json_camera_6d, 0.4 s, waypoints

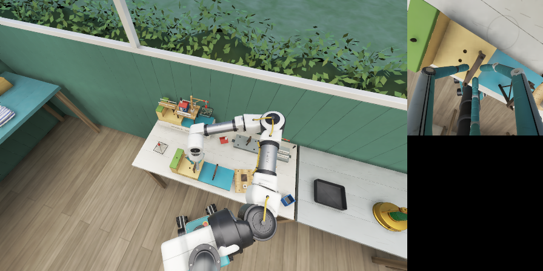R -46 184 1032, -2 49 87, 95 28 -14, 27, tips 0 -22 199, 16 9 199, -16 10 199. Base. Camera 1103, 0 -51 -86
{"arm": {"position": [-0.046, 0.184, 1.032], "rotation": [0.313, -0.822, 0.476, 0.949, 0.283, -0.136], "gripper": 0.027, "thumb": [0.000, -0.022, 0.199], "index": [0.016, 0.009, 0.199], "middle": [-0.016, 0.010, 0.199]}, "base": [0.000, 0.000, 0.000]}

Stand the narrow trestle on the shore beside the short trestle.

{"arm": {"position": [-0.045, 0.181, 1.027], "rotation": [0.313, -0.822, 0.476, 0.949, 0.283, -0.136], "gripper": 0.032, "thumb": [0.000, -0.022, 0.199], "index": [0.020, 0.011, 0.199], "middle": [-0.020, 0.011, 0.199]}, "base": [0.000, 0.000, 0.000]}
